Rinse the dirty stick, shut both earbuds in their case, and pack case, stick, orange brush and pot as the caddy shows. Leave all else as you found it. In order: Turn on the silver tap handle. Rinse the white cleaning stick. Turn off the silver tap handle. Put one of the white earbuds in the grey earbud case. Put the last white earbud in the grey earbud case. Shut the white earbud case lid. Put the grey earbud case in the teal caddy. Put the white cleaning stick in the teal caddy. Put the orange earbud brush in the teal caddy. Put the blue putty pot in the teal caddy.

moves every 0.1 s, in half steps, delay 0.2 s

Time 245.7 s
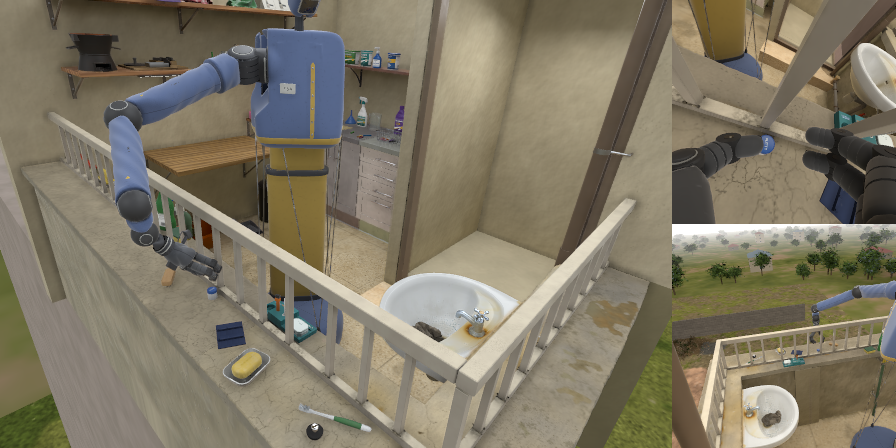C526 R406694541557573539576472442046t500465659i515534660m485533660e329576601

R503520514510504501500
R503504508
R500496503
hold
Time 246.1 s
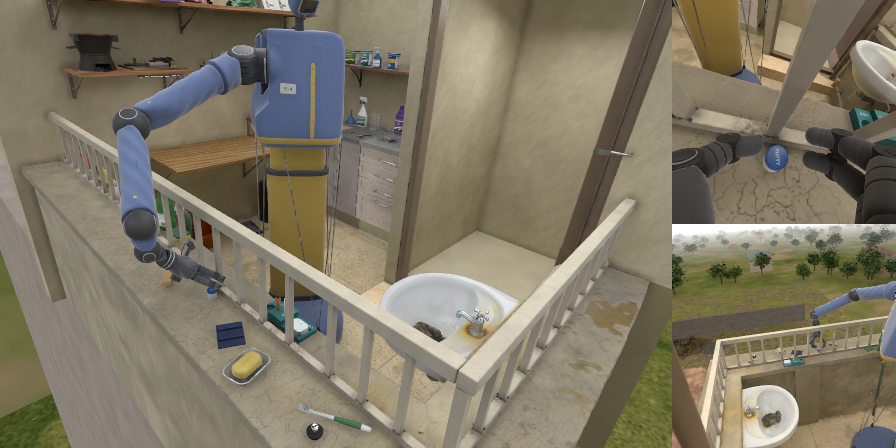C526 R407700544558569544574478436046t500465659i515534660m485533660e334580599

hold
hold
R503504503
R502512504
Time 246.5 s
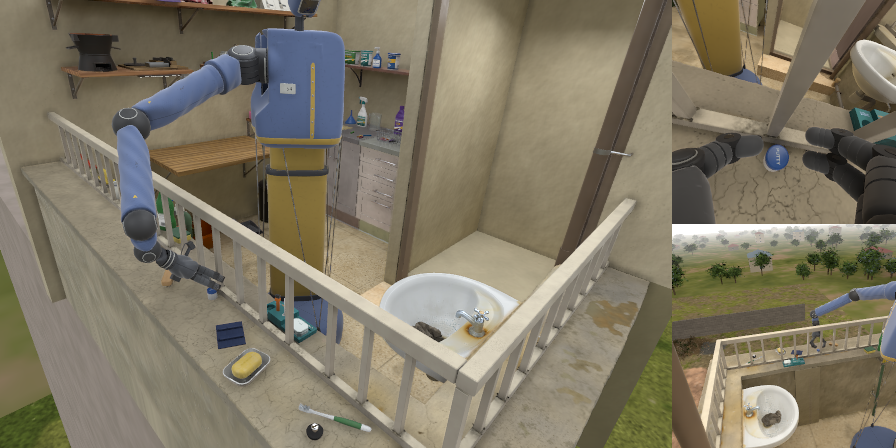C526 R407701544558569544574478436046t500465659i515534660m485533660e334580599

R503520506
R503526506
R503526506
R502520504
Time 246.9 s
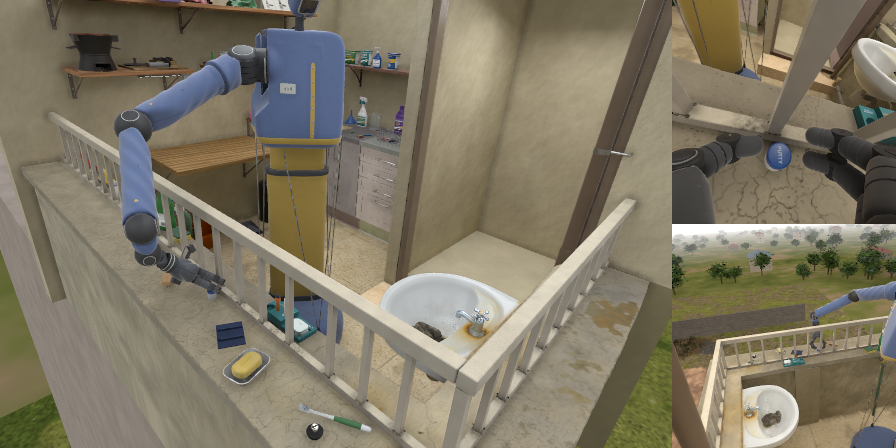C526 R407705544558569544574478436046t500465659i515534660m485533660e336582598

R501512501
R501506501
R502502504
hold
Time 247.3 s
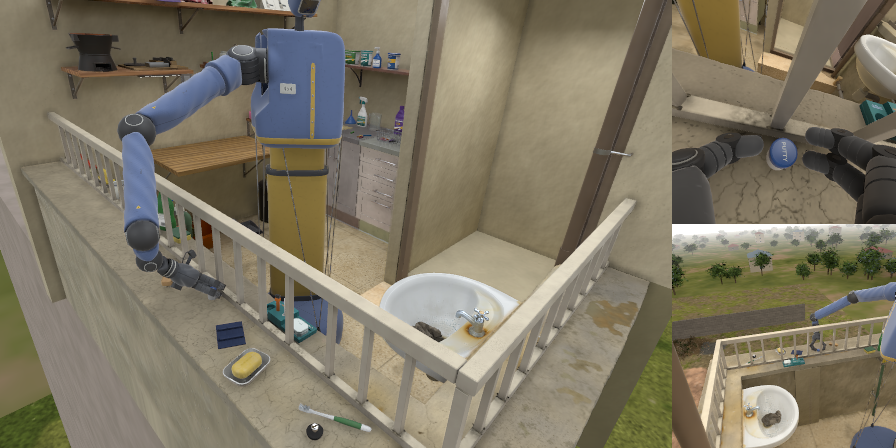C526 R407709544558569544574478436046t500465659i515534660m485533660e338584598

hold
R503496503t500503500i500496500m500496500
Rt500511500i500489500m500490500
Rt500501500i500499500m500499500
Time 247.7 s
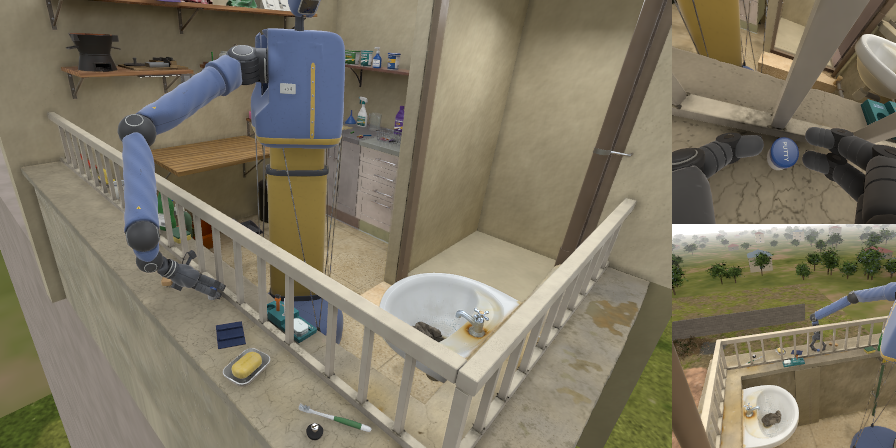C526 R407709545558569544574478436045t500465659i515533660m485533660e338585598

Rt500503500i500498500m500498500
Rt500503500i500496500m500496500
Rt500504500i500495500m500495500
Rt500504500i500495500m500495500
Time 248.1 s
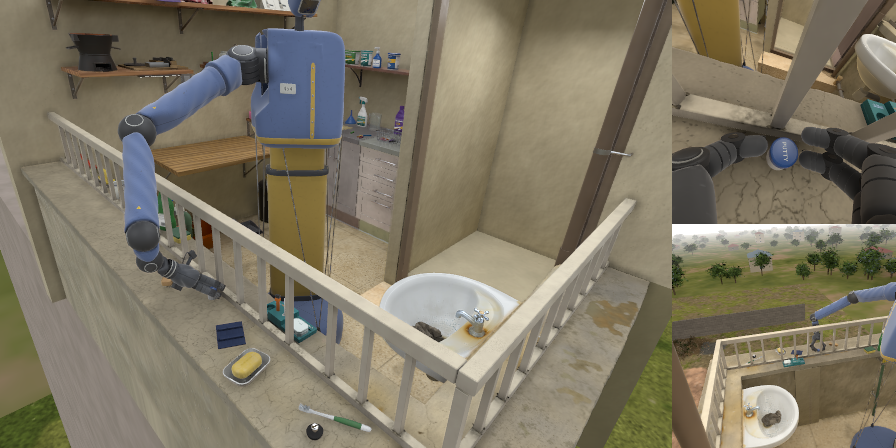C526 R407709544558569544574478436034t500471659i515528660m485528660e338585598

Rt500500499i500499500m500499500
Rt500501499i500499500m500498499
Rt500503498i500498499m500497498
Rt500504498
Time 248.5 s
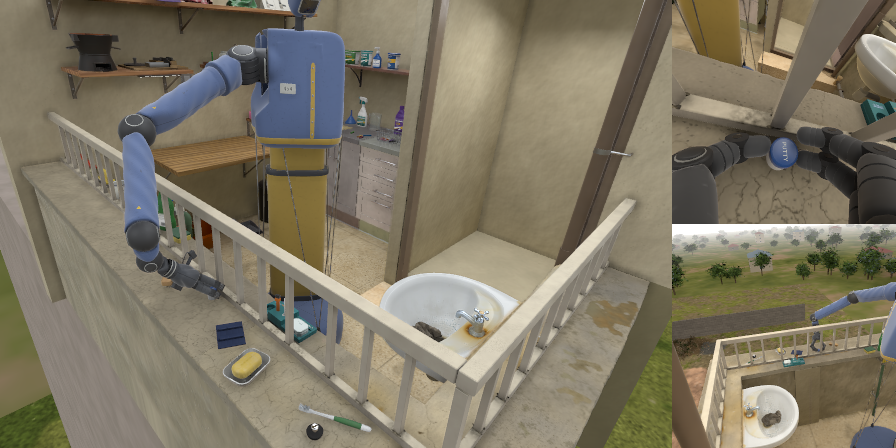C526 R407709544558569543574478436028t500473658i515524660m485524660e338584598

Rt500505499i500497499m500496499
hold
Rm500495499
Ri500498500
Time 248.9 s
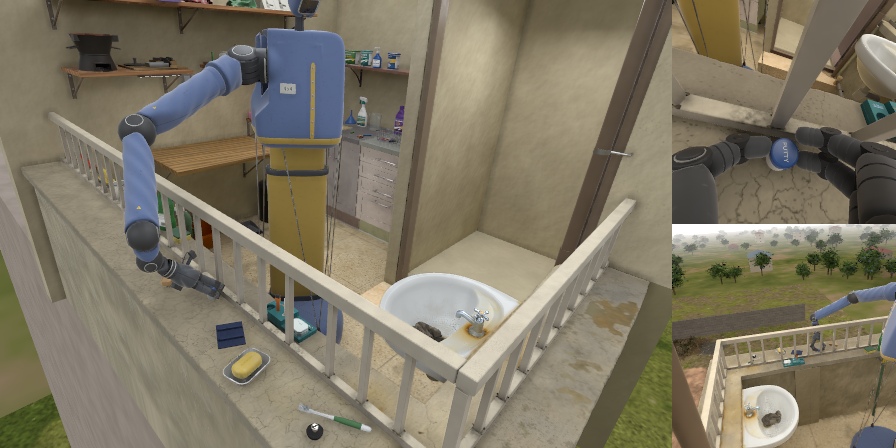C526 R407709544558569544574478436025t500475658i515521659m485524660e338585598

R502492504i500499500
R502488504t500502499m500496498
R501478501t500501500i500501501m500496499
R501470501i500502501m500497499
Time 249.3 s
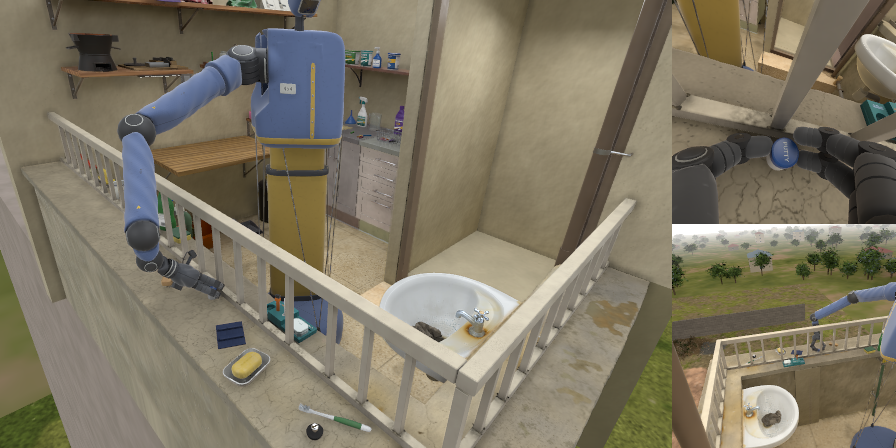C526 R407708545558569544574478436024t500475658i515520659m485524660e337584598

R500462503t500501500
R502458504t500500499
R502462504i500501500e494480497
R502472504m500498499e500482494
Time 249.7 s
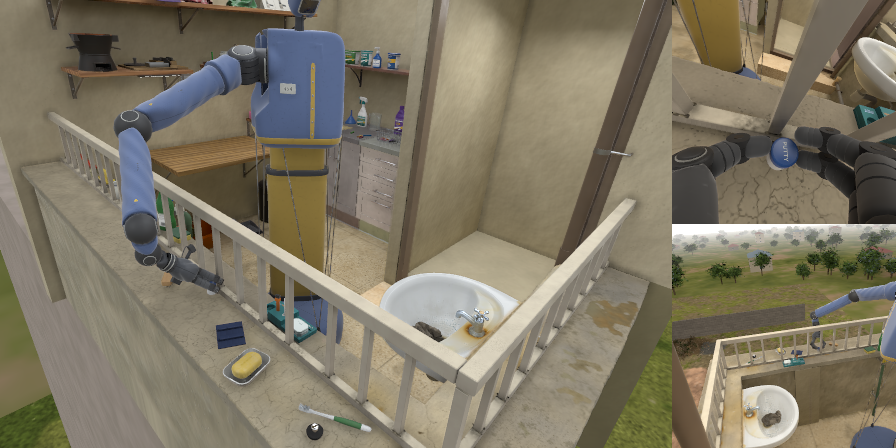C526 R407701544558569543574478436026t500475659i515521659m485524660e334581599

R503484503t500501500e507488493
hold
Rt500502500m500497499
hold
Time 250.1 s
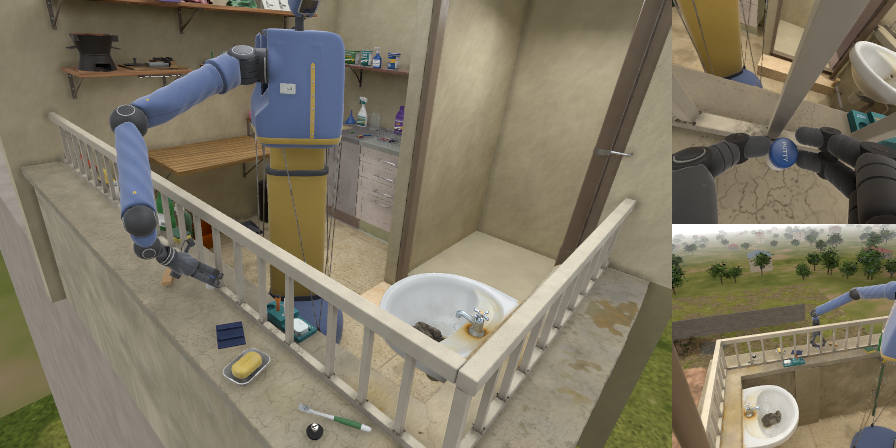C526 R407698544558569543574478436027t500474659i515522660m485524660e332577599

hold
R498474496496492499500
R495450485492484500500e520452472
R492430476489478500500e527428462
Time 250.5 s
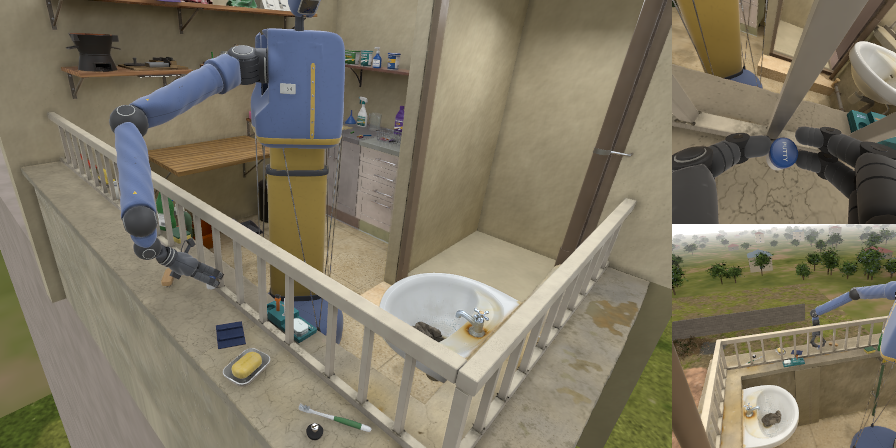C526 R407697544557569544575477438026t500474659i515522660m485524660e332576599

R492422473487474499500e533426459
R491416472486470500500
R488412472484468502500
R488408472483466501500
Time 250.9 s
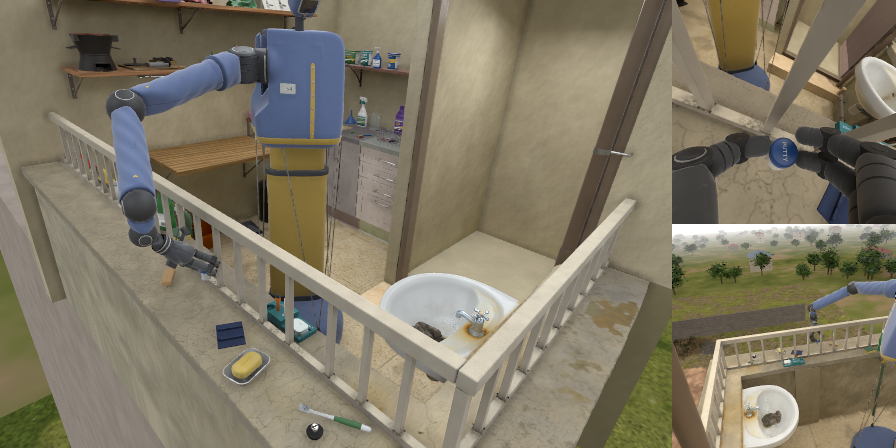C526 R404679537548574547586471458026t500474659i515522660m485524660e335560592

R488412475484464502500
R492416476485462505500e558414461
R495422479485464505500e558400464
R497424483487464505500e564398467
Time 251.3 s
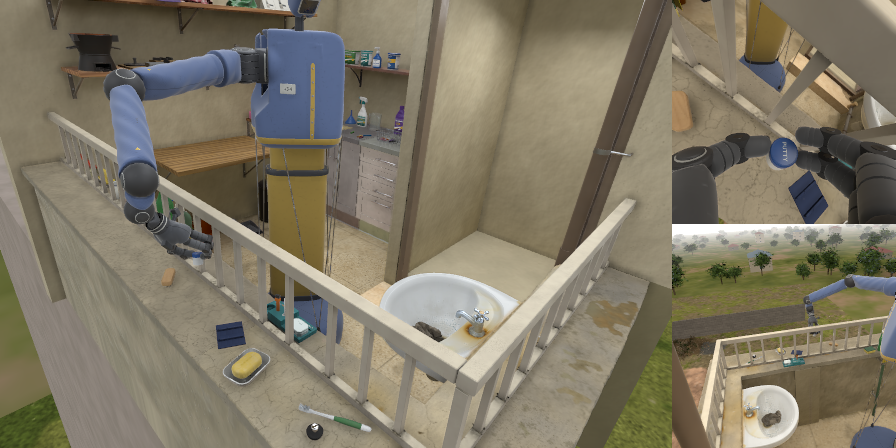C526 R401663531536580548593468483026t500474659i515522660m485524660e341542586

R497430489487462505500e560410474
R500434492486462506500
R504434493487464507500
R507442498490462507500
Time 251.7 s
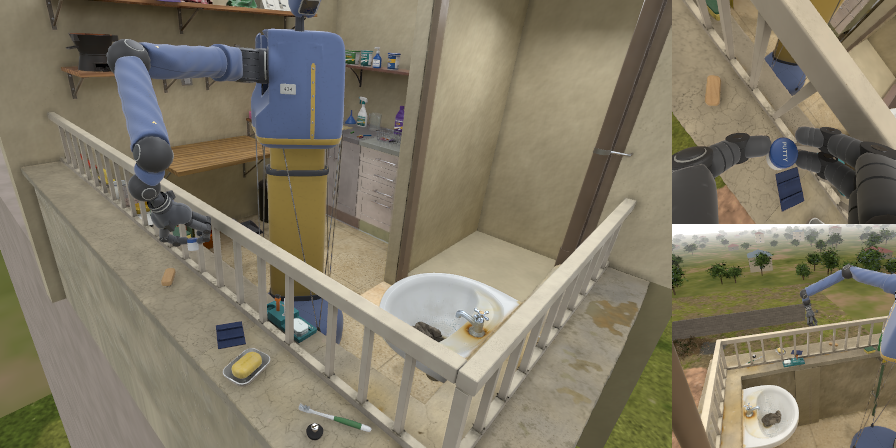C526 R399648528521586547595471512026t500474659i515522660m485524660e350522583

R511446502490462507500
R520450508492462506500
R524454512492464506500
R529458516493464507500
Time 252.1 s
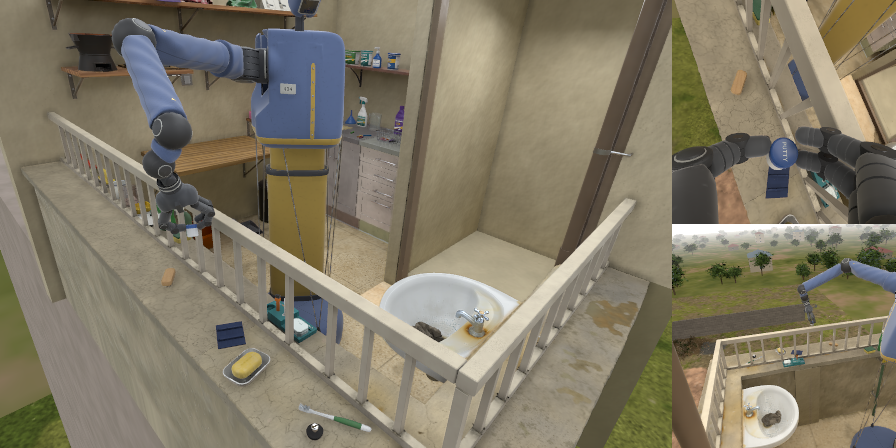C526 R401637527504590544589477540026t500474659i515522660m485524660e357509582

R533462520493462507500e549452494
R539466523493462507500
R542468526493462507500
R545474528496462507500
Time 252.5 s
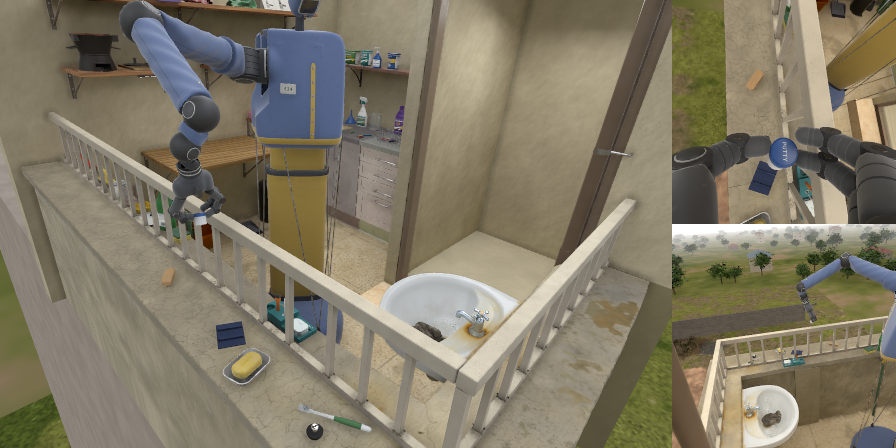C526 R407629530488592537575484564026t500474659i515522660m485524660e365497582

R549478530496464507500
R550482531496464507500
R552484532497462506500
R555488532497462506500e559476495
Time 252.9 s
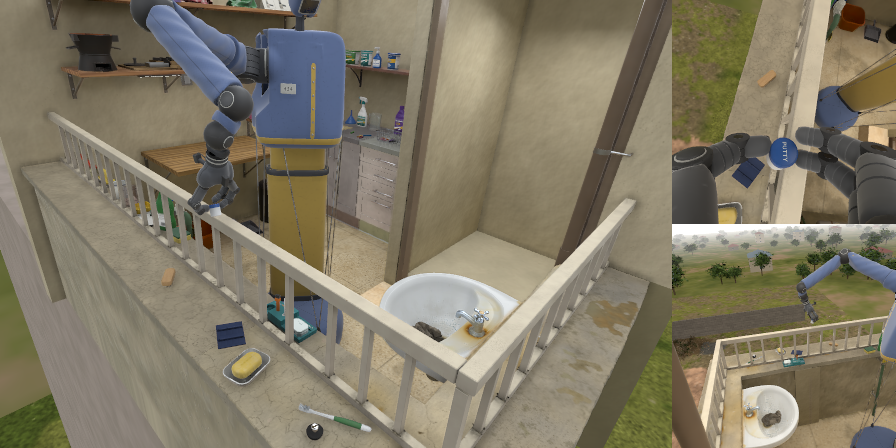C526 R417624536474592528554490583026t500474659i515522660m485524660e374489582

R556490531497462506500e565476495
R557492529499462507500
R556498528500462506500
R554500524499462504500
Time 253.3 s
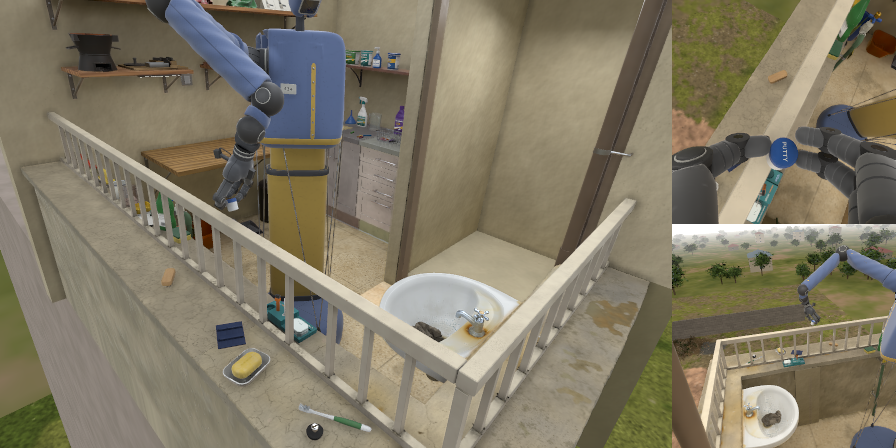C526 R428623542463591518528493596026t500474659i515522660m485524660e387483581

R552502521499464504500
R550504517499462504500
R549508515500462503500
R548510513500462503500e558496500
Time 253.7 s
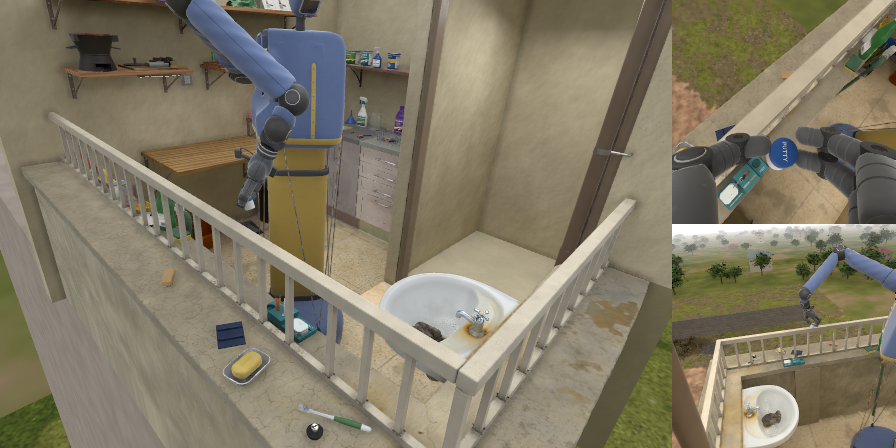C526 R439624545456590505500494600026t500474659i515522660m485524660e399481581

R546512510499462504500
R544514506499462504500
R538520503500462503500
R534524499499462501500
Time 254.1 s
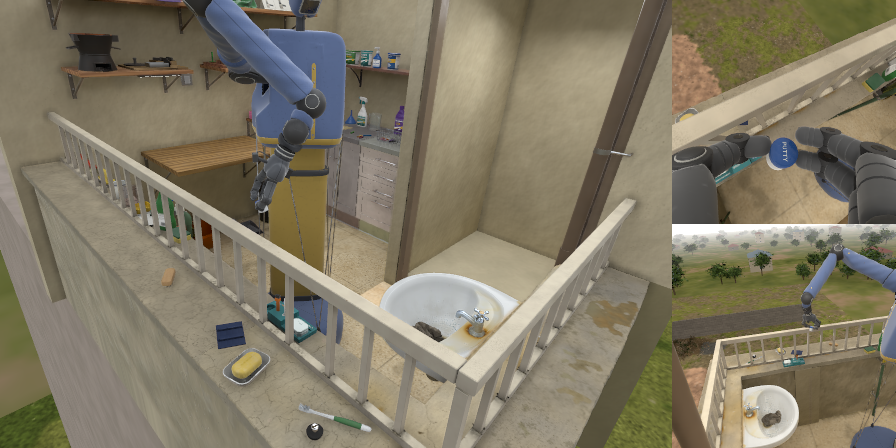C526 R448627547453588492472494596026t500474659i515522660m485524660e412479581

R531526496497462503500
R527528495497462503500e521526489
R527532492497460503500e515528490
R524534489497462503500
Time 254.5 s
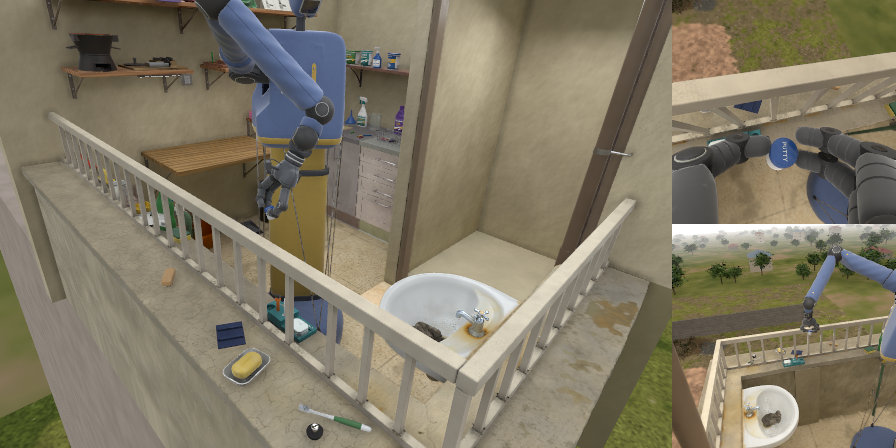C526 R455633545456587479446493584026t500474659i515522660m485524660e418482580

R519538488497462503500e508532488
R517540485496462502500e482554478
R512546484494460503500e480556478
R508552483494462503500e477562478
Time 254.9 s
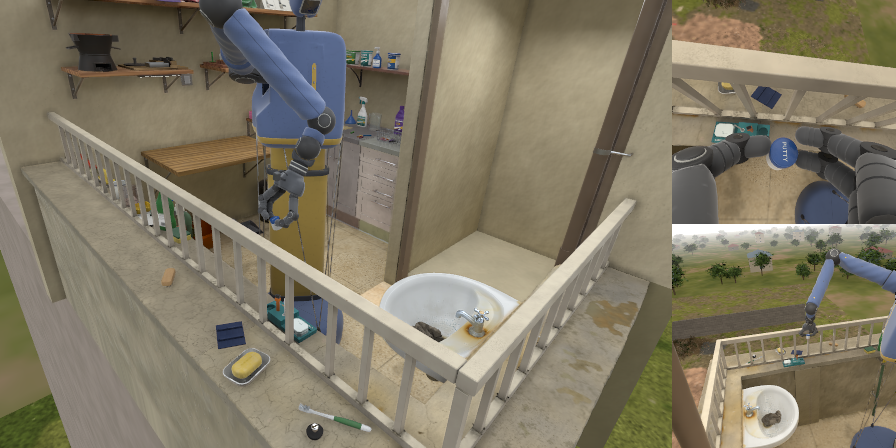C526 R460643541463585463422493562026t500474659i515522660m485524660e420489578

R505554483493462504500e467570477
R504558484492462503500e457582476
R501564484490462505500e446596476
R500570486489462506500e436612478
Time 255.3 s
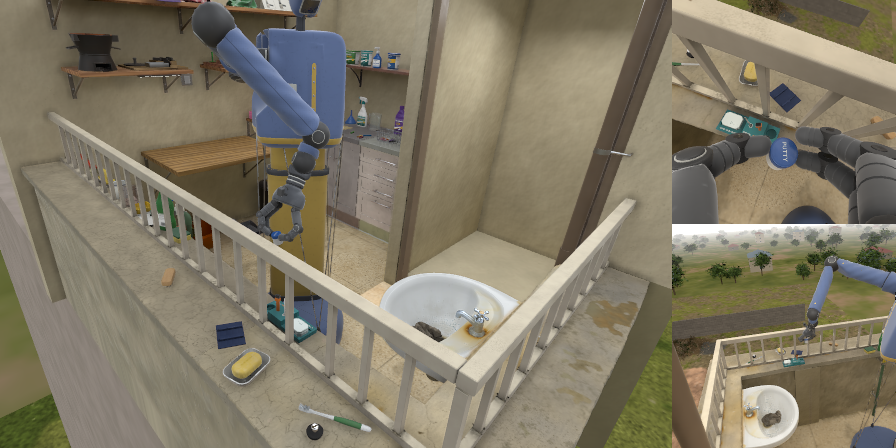C526 R461654536471583452409492541026t500474659i515522660m485524660e414503573

R498576487489462506500e429624482
R495582490489464506500e416632490
R496586493487464507500e409640497
R494594497488464510500e407646509
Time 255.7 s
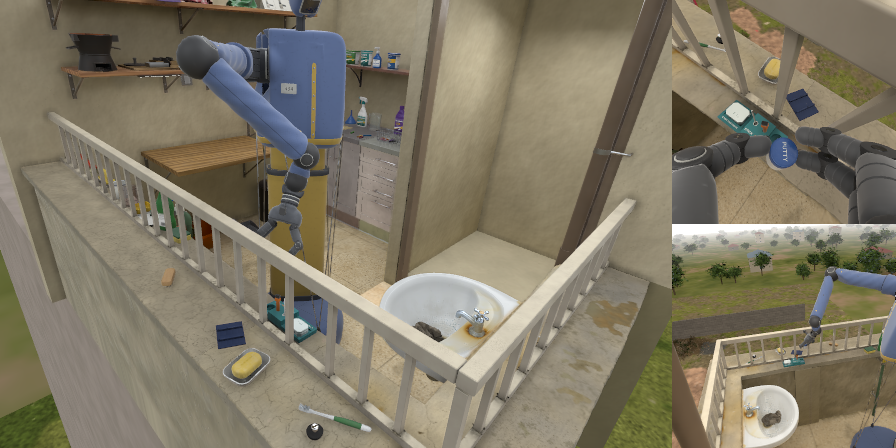C526 R461671533481578440402488515026t500474659i515522660m485524660e400527569

R493598499486464512500e406644521
R493588502486470509500e420612524
R493572504489476506500e440572520
R497540506493484504500e465532511
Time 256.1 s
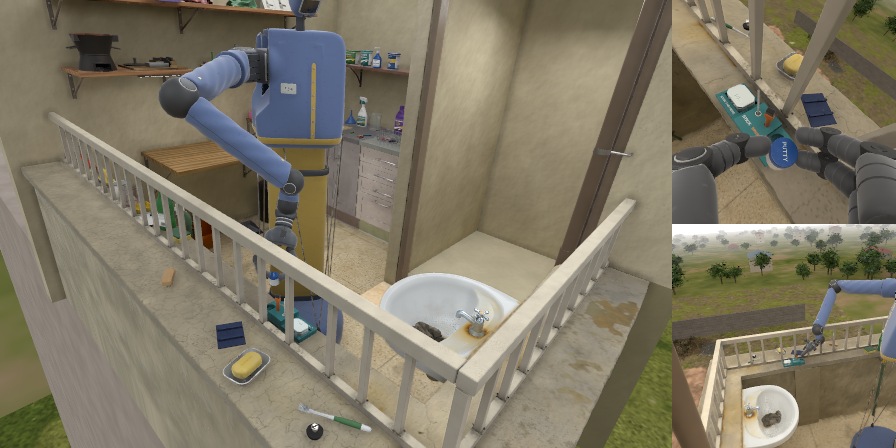C526 R460691532491572431402480492026t500474659i515522660m485524660e384556573

R499516504
hold
R501496501500500497500
R500496503
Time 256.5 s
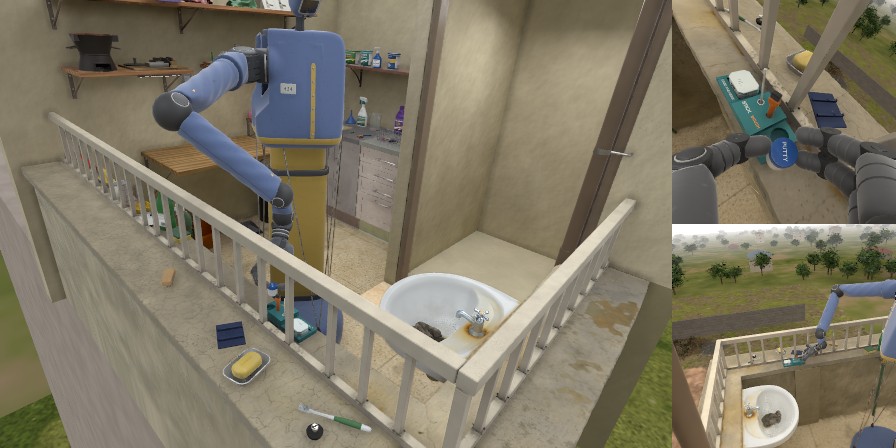C526 R459697532494569428404478486026t500474659i515522660m485524660e380561574

hold
hold
hold
R503498494e496502502
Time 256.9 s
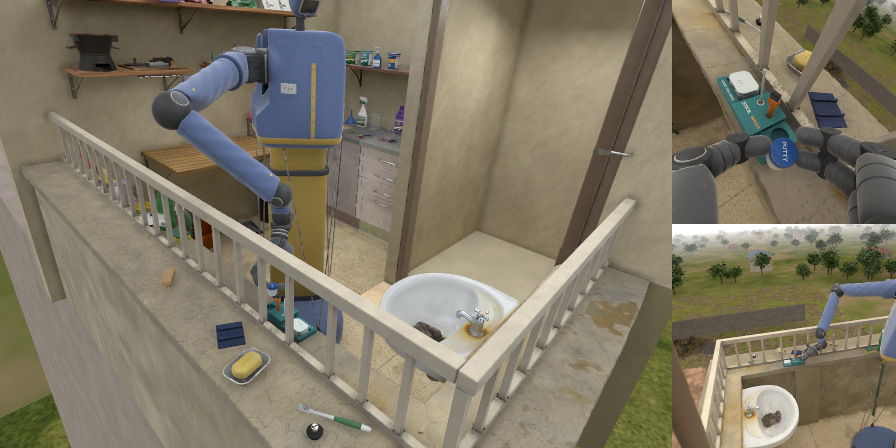C526 R459697532495569428403479486026t500474659i515522660m485524660e379560574

R502500486e485510505
R499502475e479514508
R499504469e490506505
R500506470e503498500
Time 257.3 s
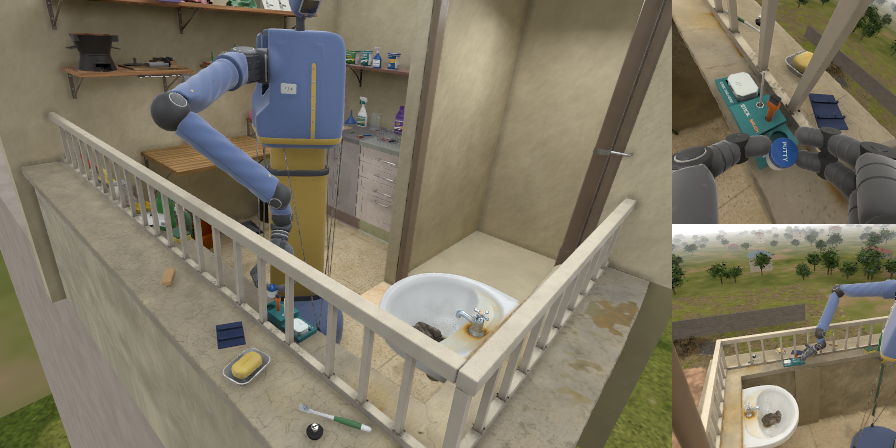C526 R459698528495569428403478486026t500474659i515522660m485524660e376562575

R502508474e508494497
R502510486e501506501
R501510493t500502499m500498500e490520507
R500510500e487520507
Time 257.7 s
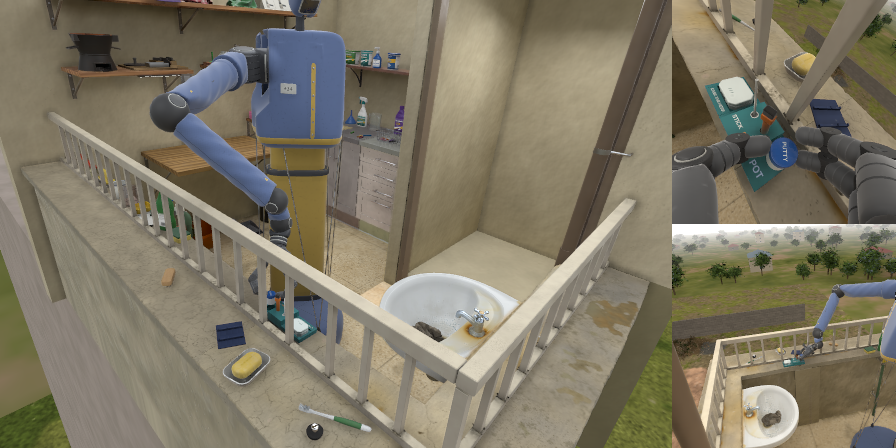C526 R459700522495569428403478486026t500474659i515522660m485524660e377563575

R501506501e489516506
Re493512504
hold
Rt500501499
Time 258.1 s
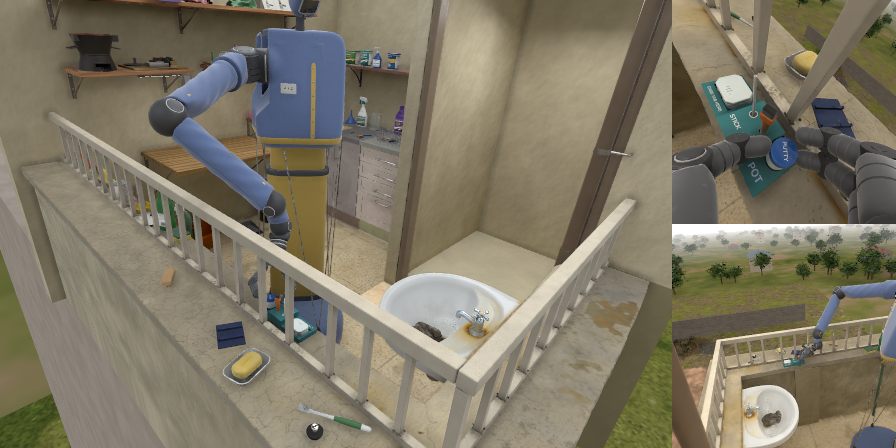C526 R459702522495569428403478486026t500474659i515522660m485524661e374567577

hold
R500498503
hold
hold
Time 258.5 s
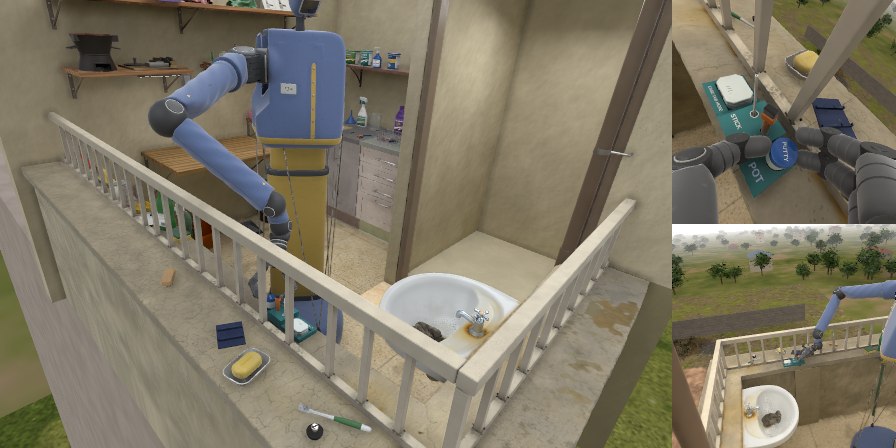C526 R459702522495569428403479486026t500474658i515522660m485524661e374567577

hold
R503498503
R503500503
R501504501
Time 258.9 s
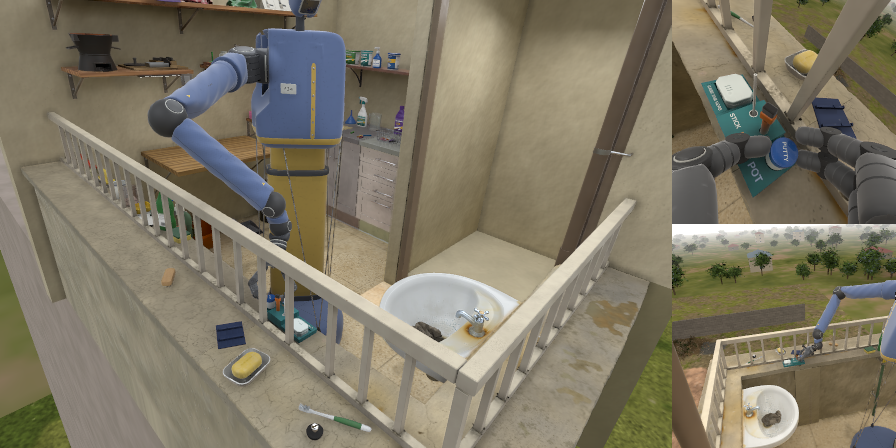C526 R459702522495569428403479486026t500474658i515522660m485524661e374567577

R501506501
R500506503499500499500
R500504503498500496500
R500504503500500494500
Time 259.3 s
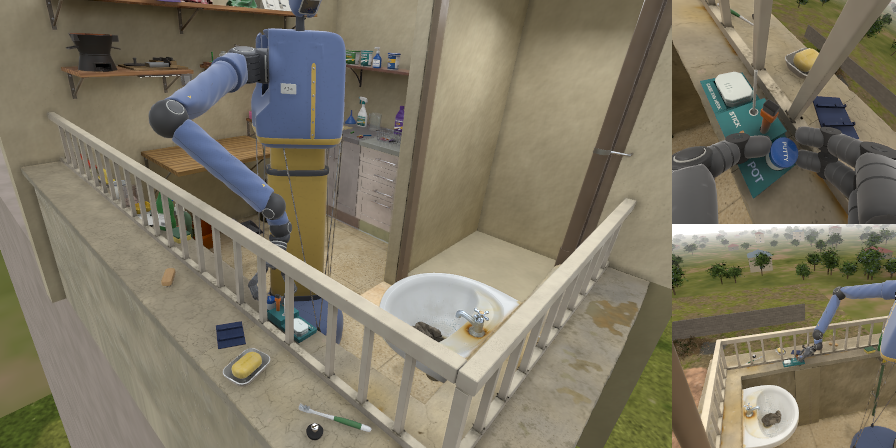C526 R459704522495569428403479486026t500474658i515522660m485524661e375568577

R499504501501498493500
R500502503501498493500e485498505
R500500503500500494500
Re489510506
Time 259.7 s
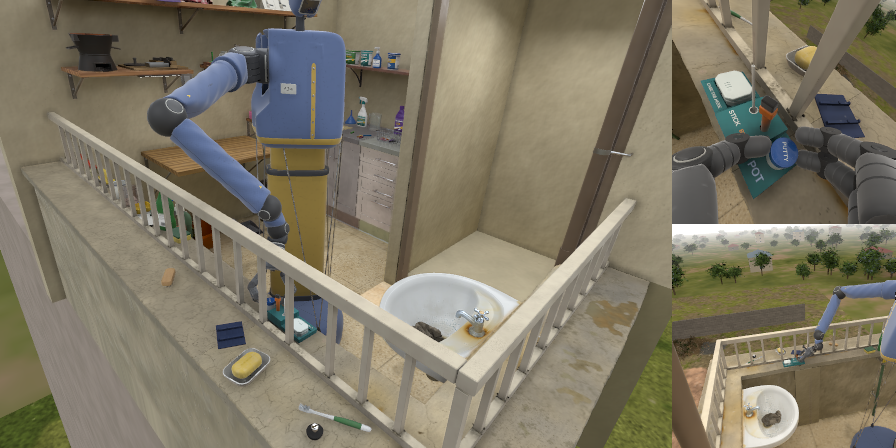C526 R458706522499570428402484486026t500474658i515522660m485524661e373566577

hold
hold
hold
hold
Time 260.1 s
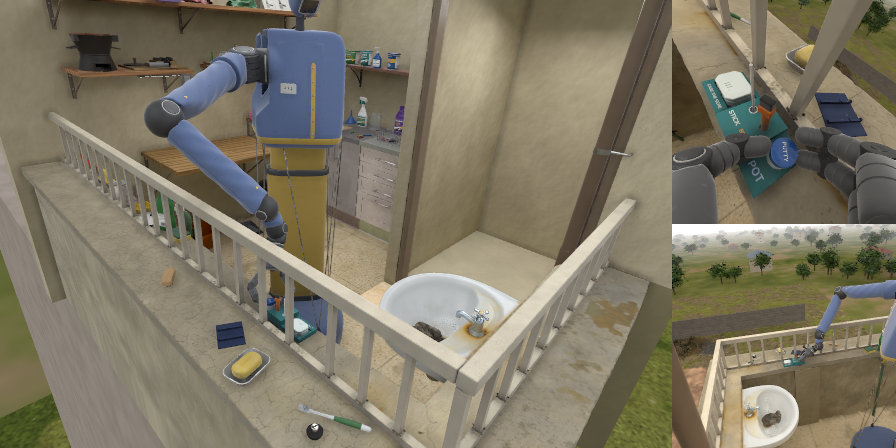C526 R458706522500570428402485486026t500474658i515522660m485524661e371568578

Rt500501500m500498499
Rt500499500m500499500
Rt500498500i500502500m500502500
Rt500497500i500503500m500503500
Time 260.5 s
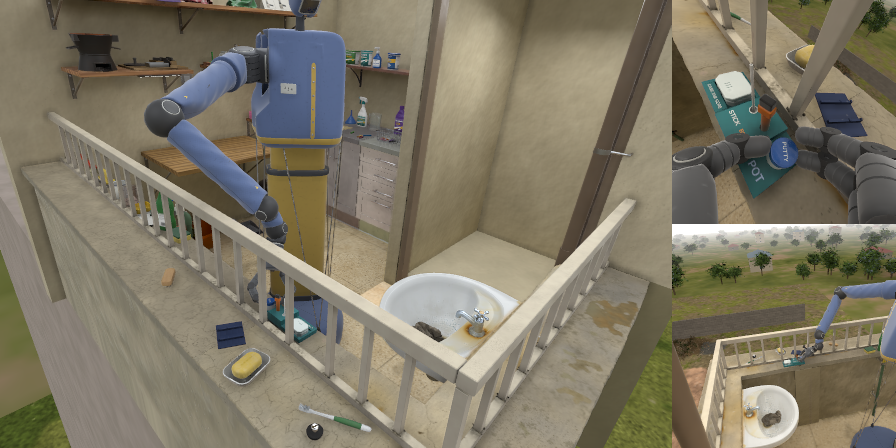C526 R458706522500570428402485486027t500474658i515522660m485524661e371567578

Rt500496500i500505500m500505500
Rt500495501i500506500m500505500
Rt500495501
Rm500501499
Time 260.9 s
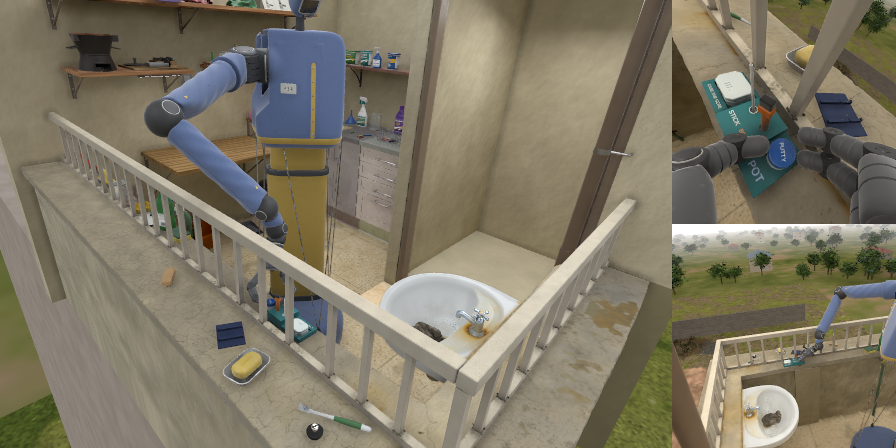C526 R458706522500570428402485486034t500471658i515527660m485528661e371567578

Rt500496501m500500499
Rt500496501
hold
hold
